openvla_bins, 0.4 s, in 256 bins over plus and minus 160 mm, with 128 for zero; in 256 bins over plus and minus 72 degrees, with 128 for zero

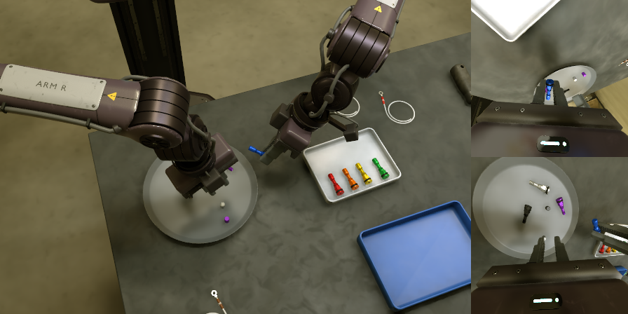R -35 51 828, 22 38 90, 81 -59 5, 20. L 65 -5 867, -48 53 70, -26 67 -69, 15. Base. Camera 824, 1 -48 -88

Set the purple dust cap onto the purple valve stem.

142 164 128 119 104 124 46 189 129 137 122 194 168 0 128 128 128
